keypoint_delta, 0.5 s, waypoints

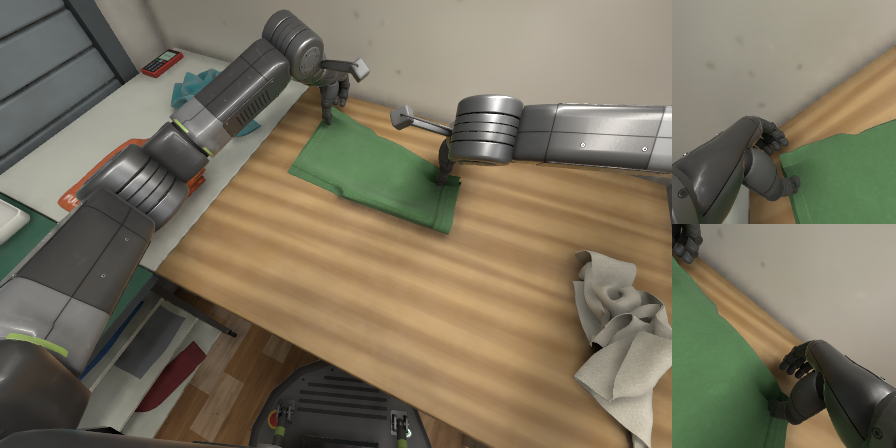R 203 426 379, 3 100 6, 40 -7 91, 48, tips 15 15 124, 21 78 125, 4 78 125, -13 79 121, -27 81 109. L -9 423 551, 2 100 5, -39 5 -92, 49, tips 15 -15 124, 21 -78 125, 4 -79 125, -13 -79 122, -28 -80 109. Base. Head 5 50. Camera 1256, -1 86 52, 100 1 0

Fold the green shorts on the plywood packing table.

R497499527510505520513490527t500500501i500500500m500501500r500500500l500500501 L510500505511506526510489524t500501500i500500500r500500499l500500500 B500500500 E500500
